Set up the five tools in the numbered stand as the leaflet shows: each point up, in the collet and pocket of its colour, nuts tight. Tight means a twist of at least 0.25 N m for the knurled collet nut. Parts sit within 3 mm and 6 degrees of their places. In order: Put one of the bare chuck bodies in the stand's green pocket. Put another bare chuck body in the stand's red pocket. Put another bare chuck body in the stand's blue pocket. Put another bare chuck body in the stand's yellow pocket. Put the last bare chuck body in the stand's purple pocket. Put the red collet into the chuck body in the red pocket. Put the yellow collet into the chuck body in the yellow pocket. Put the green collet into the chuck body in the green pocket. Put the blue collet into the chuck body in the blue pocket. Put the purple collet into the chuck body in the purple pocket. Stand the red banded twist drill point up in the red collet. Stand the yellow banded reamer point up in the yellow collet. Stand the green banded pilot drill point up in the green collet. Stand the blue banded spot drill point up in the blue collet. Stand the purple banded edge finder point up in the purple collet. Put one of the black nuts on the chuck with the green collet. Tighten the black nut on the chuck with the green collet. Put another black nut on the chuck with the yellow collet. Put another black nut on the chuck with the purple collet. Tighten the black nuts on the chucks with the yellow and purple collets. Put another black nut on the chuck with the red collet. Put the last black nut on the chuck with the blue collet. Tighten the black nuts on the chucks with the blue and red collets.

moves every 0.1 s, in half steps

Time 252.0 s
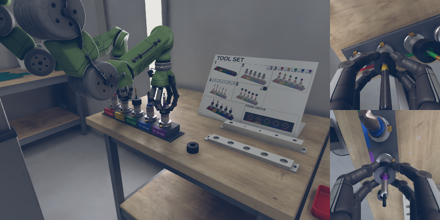C522 R497580450500600500581500558018t519483645i518517645m482516645r482483645e454535389 L451580491500600500539500408017t519516645i518483645m482483645r482517646e385532453

R499496497500564500500t500503499i500495498m500495498r500505498 L499494497500564500500t500497499i500505498m500505498r500494498
Rt500499500i500501500m500501500r500499500 Lt500501500i500499500m500499500r500501500
Rt500499500i500501500m500501500r500499500 L499494497500504500500i500499500m500499500
R498498499502494501500t500499500i500501500m500501500r500499500 L499496497500492500500t500502500i500499500m500499500r500502500
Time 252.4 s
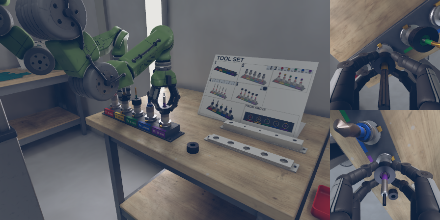C522 R497580450500600500591500542023t519481645i518519646m482518646r482481646e454535390 L451579491500600500521500402022t519518646i518480646m482480646r482519646e385531453

R498498499502456501500t500498500i500502500m500502500r500498500 L499498497500456500500t500502500i500499500m500499500r500502500
R499498497500414500500t500497500i500503500m500503500r500497500 L498500499500416500500t500504500i500497500m500497500r500504500
R498500499501394498500t500497500m500503500 L498500499500396500500i500497499m500498499
R496500499500390500500 L498500499500394500500i500497499
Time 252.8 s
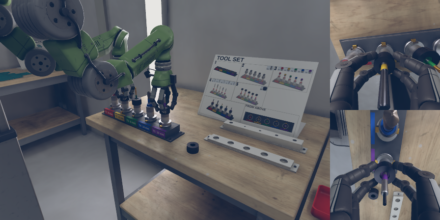C522 R497580450500600500551500586029t519478646i518522646m482521646r482478646e454534389 L452579491500600500573500431028t519522646i518478646m482477646r482523646e386532454

R496498499500390500500i500502500m500502500r500499500 L498498499500394500500m500499500
R499498497500390500500t499499500m500503500r500498500 L499500497500392500500t500502500i500498501r500501500
R501500498500390500500t499498501i500502501m500503501r500498501 L499498497500392500500i500498501m500498501r500502500
R499500497500392500500i500502501r500498501 L498500499500394500500t500502501
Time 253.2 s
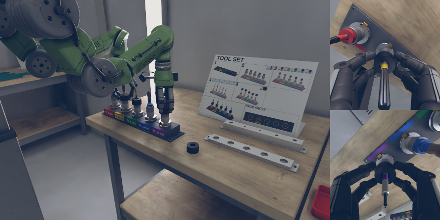C522 R497580450499600500473500596032t519476646i518524646m482524646r482476646e453533389 L451579491500600500600500502033t519524646i518475646m482476646r482524646e386534454

R498498499501392498500 L498498499500392500500
R498498499501390498500t500499500i500501500r500499500 L498498499500392500500
R498498499500390500500e498482499 L499498497500392500500t500501500
R499500497500390500500 L498500499500394500500
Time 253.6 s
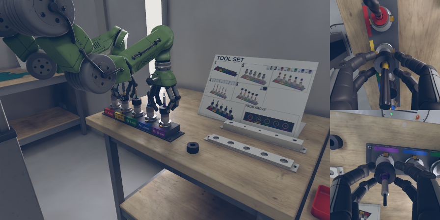C522 R497580450500600500412500548035t518475646i518525647m482525647r482475647e453530389 L451579491500600500569500573034t519525647i518475646m482475646r482525646e386535454

R498498499500390500500 L498500499500394500500
R498498499500390500500 L498500499500392500500
R500498500501392498500 L499498497500392500500
R499500497500392500500 L501498498499394502500
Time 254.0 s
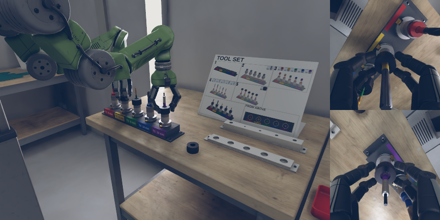C522 R497580450500600500405500470035t518475646i518525647m482525647r482475647e453528388 L451579491500600500497500600035t519526647i518475646m482475646r482525646e386536454

R497498497500390500500 L498498499499394502500
R498498499500390500500 L498498499500392500500
R498500499500390500500 L498500499501392498500
R498498499502390501500 L499500497500392500500
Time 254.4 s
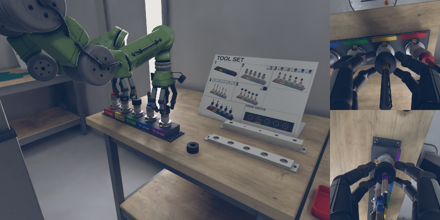C522 R497580450500600499456499410035t518475646i518525647m482525647r482475647e453525388 L451579491500600500427500569035t519526647i518475646m482475646r482525646e386537454

R499498497502392501500 L498498499500394500500
R501498498501392498500 L500498500500394500500
R499500497501390498500 L498500499500392500500
R498498499500390500500 L499498497500392500500
